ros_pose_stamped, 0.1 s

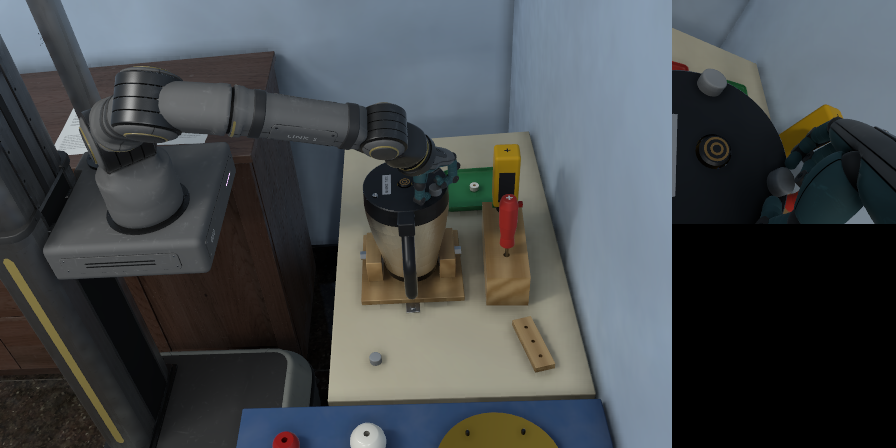R 569 -49 200, 1 0 -100, 74 68 0, 18, tips 14 18 90, 14 60 91, 5 36 62. Base. Camera 550 -928 952, -13 73 -67, 99 6 -13
pose: {position: {x: 0.5686, y: -0.0492, z: 0.2002}, orientation: {x: 0.402, y: 0.915, z: 0.000, w: 0.003}}
gripper: {position: 0.0180}
thumb: {thumb_x: 0.0137, thumb_y: 0.0178, thumb_z: 0.0904}
index: {index_x: 0.0141, index_y: 0.0603, index_z: 0.0908}
middle: {middle_x: 0.0054, middle_y: 0.0364, middle_z: 0.0623}
base: {forward: 0.0000, left: 0.0000, turn_left: 0.000}

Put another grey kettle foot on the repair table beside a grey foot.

pose: {position: {x: 0.5681, y: -0.0496, z: 0.1967}, orientation: {x: 0.403, y: 0.915, z: -0.001, w: 0.001}}
gripper: {position: 0.0115}
thumb: {thumb_x: 0.0137, thumb_y: 0.0228, thumb_z: 0.0904}
index: {index_x: 0.0141, index_y: 0.0563, index_z: 0.0919}
middle: {middle_x: 0.0055, middle_y: 0.0366, middle_z: 0.0619}
